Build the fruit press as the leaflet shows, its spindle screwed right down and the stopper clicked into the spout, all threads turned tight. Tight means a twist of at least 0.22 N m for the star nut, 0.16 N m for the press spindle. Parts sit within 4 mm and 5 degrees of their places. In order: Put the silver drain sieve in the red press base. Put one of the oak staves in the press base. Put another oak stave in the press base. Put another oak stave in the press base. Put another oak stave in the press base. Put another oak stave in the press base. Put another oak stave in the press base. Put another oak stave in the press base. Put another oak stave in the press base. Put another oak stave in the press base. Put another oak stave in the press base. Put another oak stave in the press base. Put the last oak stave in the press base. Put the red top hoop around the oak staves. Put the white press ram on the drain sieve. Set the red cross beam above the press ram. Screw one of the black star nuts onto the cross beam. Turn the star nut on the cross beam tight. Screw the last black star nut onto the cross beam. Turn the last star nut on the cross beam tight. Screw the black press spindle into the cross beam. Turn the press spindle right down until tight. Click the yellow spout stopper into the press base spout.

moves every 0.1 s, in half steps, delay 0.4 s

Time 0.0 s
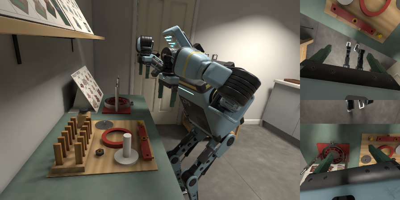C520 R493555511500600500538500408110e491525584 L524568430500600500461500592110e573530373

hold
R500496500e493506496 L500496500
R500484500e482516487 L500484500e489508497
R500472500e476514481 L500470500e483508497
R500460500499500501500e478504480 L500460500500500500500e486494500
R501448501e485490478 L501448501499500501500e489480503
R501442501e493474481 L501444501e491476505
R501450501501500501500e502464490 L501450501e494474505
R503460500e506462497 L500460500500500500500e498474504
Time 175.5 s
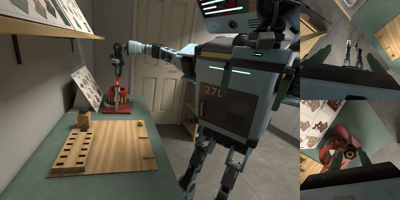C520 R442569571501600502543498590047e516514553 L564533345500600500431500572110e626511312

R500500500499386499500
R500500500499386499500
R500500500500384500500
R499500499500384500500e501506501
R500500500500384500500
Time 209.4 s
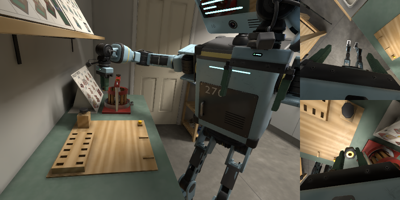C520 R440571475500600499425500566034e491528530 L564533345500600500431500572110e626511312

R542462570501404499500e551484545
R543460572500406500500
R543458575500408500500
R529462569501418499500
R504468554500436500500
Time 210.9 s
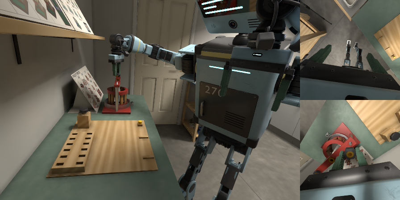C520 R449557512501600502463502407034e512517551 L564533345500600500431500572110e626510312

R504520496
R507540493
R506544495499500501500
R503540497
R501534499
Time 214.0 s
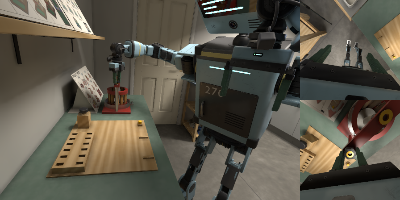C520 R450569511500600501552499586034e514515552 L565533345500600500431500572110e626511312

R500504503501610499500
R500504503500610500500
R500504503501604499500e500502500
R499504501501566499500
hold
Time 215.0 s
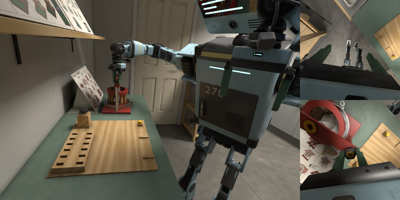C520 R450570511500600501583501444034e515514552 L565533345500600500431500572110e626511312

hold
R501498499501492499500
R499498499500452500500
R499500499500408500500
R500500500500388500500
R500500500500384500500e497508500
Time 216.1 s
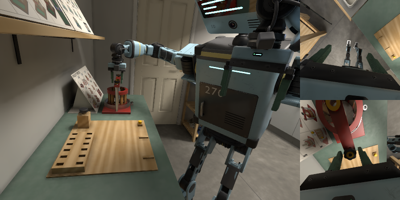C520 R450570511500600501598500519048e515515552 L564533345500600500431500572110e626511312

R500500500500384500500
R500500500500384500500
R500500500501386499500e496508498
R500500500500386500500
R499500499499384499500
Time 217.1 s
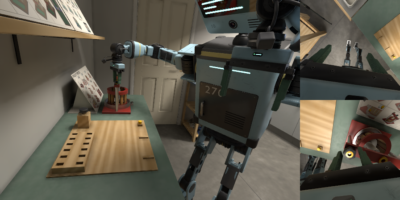C520 R450570511500600501428499569048e514516552 L564533345500600500431500572110e626510312

R500500500500384500500
R500500500500384500500
R500500500500384500500e496508498
R500500500501386499500
R500500500500394500500
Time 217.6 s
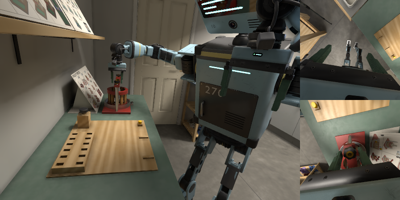C520 R450570511500600501405500468048e514516552 L564533345500600500431500572110e626511312

R500502500499432499500
R500500500
hold
hold
R500500500500500500460
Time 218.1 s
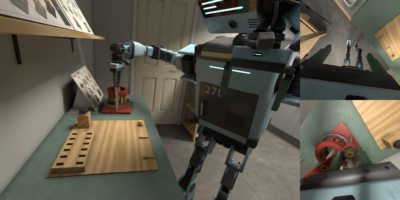C520 R450570511500600501482501402048e514517552 L564533345500600500431500572110e626510312

R500500500500500500460
R500500500500500500461
hold
R500500500500508500500
R500500500501548501500
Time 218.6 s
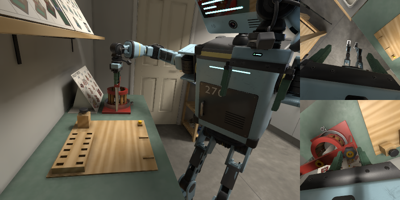C520 R450570511500600501493501400038e514517552 L564533345500600500431500572110e626510312

R500500500501592501500
R500500500500612500500e500504500
R500500500500616500500
R500500500500616500500
R500500500500616500500
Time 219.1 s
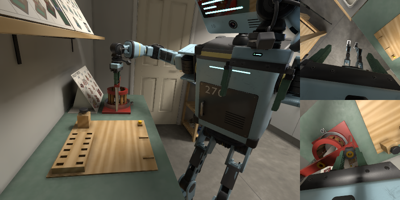C520 R450570511500600501477501403033e514516552 L564533345500600500431500572110e626510312

R500500500500614500500e496504498
R499500499500614500500
R499500499500616500500
R499500499500616500500
R499500499500616500500
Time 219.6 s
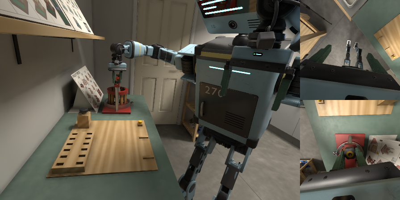C520 R450570511500600501407500463033e514516552 L564533345500600500431500572110e626511312

R499500499500616500500e500502500
R497500500500616500500
R497500500500616500500
R497500500503616500500
R497500500503614500500e500500500
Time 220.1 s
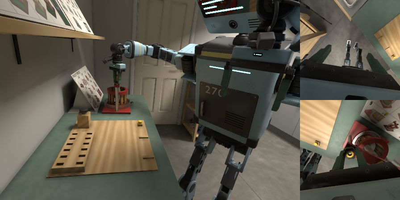C520 R450570511500600501432499573032e515515552 L565533345500600500431500572110e626510312

R497500500500614500500
R497500500500616500500
R499500501501616499500e500500500
R499500501501616499500
R499500501501616499500
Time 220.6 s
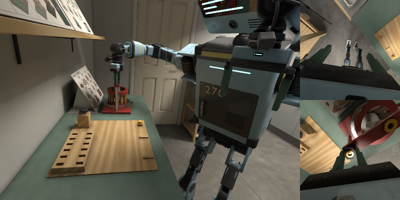C520 R450570511500600501533499594032e515515552 L565533345500600500431500572110e626510312

R499500501501616499500e500500500
R499500501501616499500
R499500501500608500500
R499500501500568500500
Re501506501
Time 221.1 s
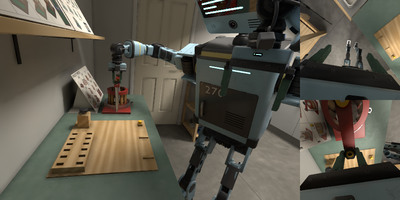C520 R450570510500600501597500525032e514514552 L564533345500600500431500572110e626511312

hold
hold
R500500503500500500515
hold
hold
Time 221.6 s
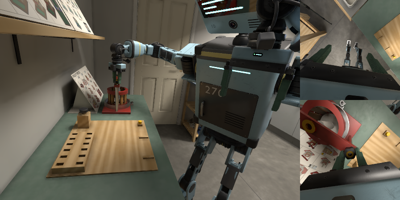C520 R450570510500600501583501444032e514514552 L564533345500600500431500572110e626511312

hold
R501500499500492500500
R501500499500452500500
R500500500500408500500
R500500500500388500500
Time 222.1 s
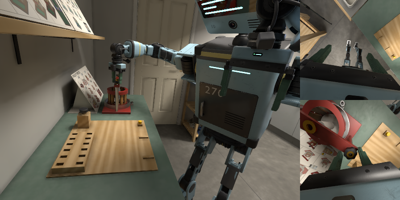C520 R450570511500600501583501444047e515514552 L564533345500600500431500572110e626511312

R499500499500386500500e497506500
R499500499500386500500
R500500500500384500500
R500502500500384500500
R500500500500384500500e500506500
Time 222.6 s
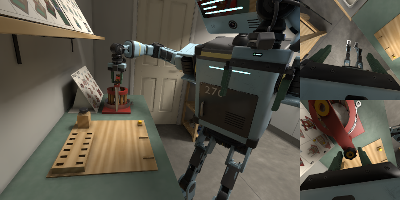C520 R450570511500600501600500498048e515514552 L564533345500600500431500572110e626511312

R500500500500384500500
R500500500500384500500
R500498500500386500500
R500500500500386500500e497508500
R500500500500384500500
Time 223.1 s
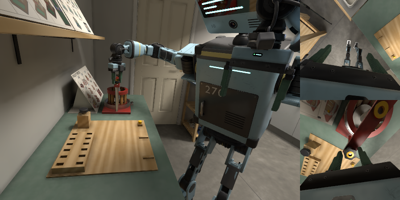C520 R450570511500600501558499582048e514515552 L564533345500600500431500572110e626510312

R500500500500384500500
R500502500501384499500
R500500500500386500500
R500500500499386499500e501506501
R500500500499384499500
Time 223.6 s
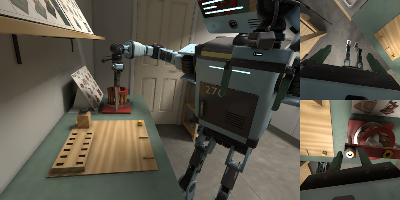C520 R450570511500600501445499583048e514516552 L564533345500600500431500572110e626510312

R500500500500384500500
R500500500500386500500
R500500500500384500500
R500500500500384500500e500504500
R500500500500384500500
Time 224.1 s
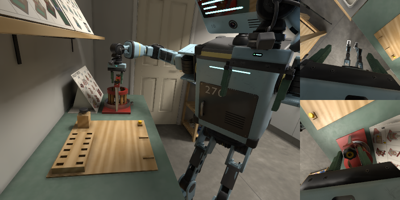C520 R450570511500600501401500489048e514516552 L564533345500600500431500572110e626511312

R500500500500392500500
R500498500500434500500
R500500500501478499500
hold
R500500500500500500500
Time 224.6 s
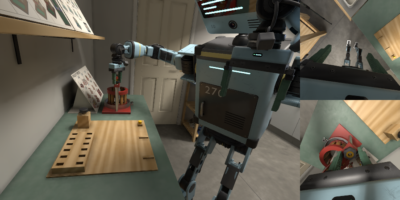C520 R450570511500600501454501411048e514516552 L564533345500600500431500572110e626511312

hold
R500500500500500500460
R500500500500500500460
R500500500500500500462
hold
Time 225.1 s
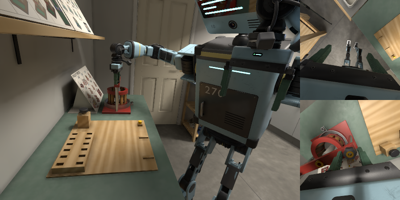C520 R450570511500600502492502400047e514516552 L564533345500600500431500572110e626511312

R500500500500508500500
R500500500500548500500e497508500
R500500500500592500500
R500500500500612500500
R500500500500616500500
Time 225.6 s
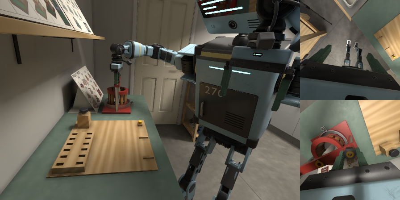C520 R450570511500600502493502400035e514516552 L564533345500600500431500572110e626511312

R500500500500616500500
R499500499501616501500e500502500
R499500499501616501500
R499500499500614500500
R499500499501614501500
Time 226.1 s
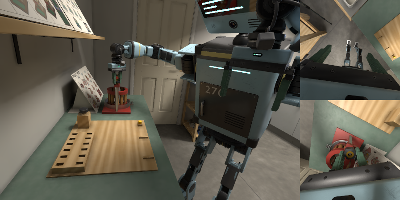C520 R450570511500600502431501427035e514516552 L564533345500600500431500572110e626510312

R499500499501616501500e500502500
R499500499501616501500
R499500499501616501500
R499500499501616501500
R497500500501614501500e500502500
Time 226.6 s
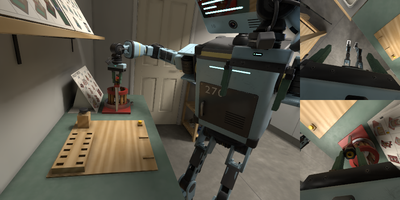C520 R450570511501600502407500537035e514515552 L564533345500600500431500572110e626510312

R497500500501614501500
R497500500501616501500
R499500499503616500500
R499500499503616500500e496504498
R497500500503616500500
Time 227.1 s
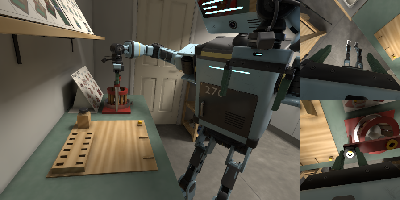C520 R450570511501600501490499600035e514515552 L564533345500600500431500572110e626511312

R497500500503616500500
R497500500503616500500
R499500499500616500500e500502500
R499500499500614500500
R499500499500606500500
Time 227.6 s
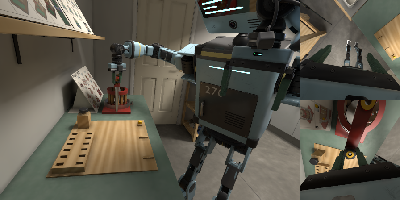C520 R450570511500600501584500554035e514515552 L564533345500600500431500572110e626510312

R499500499500568500500
hold
R499500499500504500500
hold
hold
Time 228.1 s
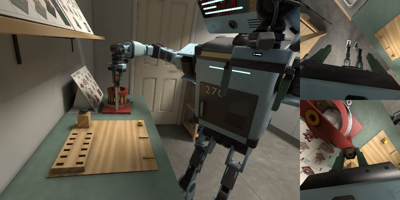C520 R450570511500600501588501453035e514514552 L564533345500600500431500572110e626511312

R499500499500498500513
hold
hold
hold
R500500500500492500500
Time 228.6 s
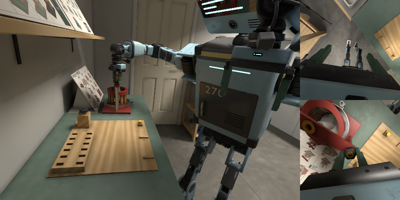C520 R450570511500600501582501443035e514514552 L564533345500600500431500572110e626511312

R500500500500452500500
R500500500500408500500e501506501
R501500501500388500500
R500500500500386500500
R500500500500386500500
